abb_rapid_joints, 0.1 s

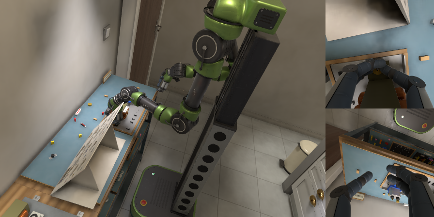R joints -13 -43 127 -50 -66 -80, 289 -260 143, 34 -1 -94, -38 91 -14, 29, tips 0 -24 145, 12 22 146, -12 22 147. L joints -24 -5 92 -17 -50 -167, 464 97 55, 1 15 -99, 97 -25 -3, 0, tips 0 8 138, 12 3 137, -12 -20 146. Torso joints 832. Base. Camera 139 1050 1021, 5 -78 -62, -95 -23 21
T_ROB_R: MoveAbsJ [-13.5,-43.1,127.4,-49.6,-65.5,-79.5], vmax, fine, tool0;
T_ROB_R: g_MoveTo 28.6;
T_ROB_R: Set_thumb [0.0,-23.5,145.1];
T_ROB_R: Set_index [11.5,22.2,146.5];
T_ROB_R: Set_middle [-11.5,22.2,146.5];
T_ROB_L: MoveAbsJ [-24.5,-5.2,91.6,-16.7,-50.2,-166.9], vmax, fine, tool0;
T_ROB_L: g_MoveTo 0.0;
T_ROB_L: Set_thumb [0.0,8.5,138.2];
T_ROB_L: Set_index [11.5,2.7,136.7];
T_ROB_L: Set_middle [-11.5,-19.9,146.0];
Set_torso [832.1];
Set_base [0.0,0.0,0.0];

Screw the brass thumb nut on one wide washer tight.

T_ROB_R: MoveAbsJ [-13.2,-43.1,127.4,-49.5,-65.3,-79.7], vmax, fine, tool0;
T_ROB_R: g_MoveTo 28.9;
T_ROB_R: Set_thumb [0.0,-23.6,145.0];
T_ROB_R: Set_index [11.5,22.8,147.3];
T_ROB_R: Set_middle [-11.5,22.8,147.3];
T_ROB_L: MoveAbsJ [-24.4,-5.3,91.7,-16.6,-50.2,-167.0], vmax, fine, tool0;
T_ROB_L: g_MoveTo 23.7;
T_ROB_L: Set_thumb [0.0,27.0,144.2];
T_ROB_L: Set_index [11.5,-27.5,146.3];
T_ROB_L: Set_middle [-11.5,-26.4,146.0];
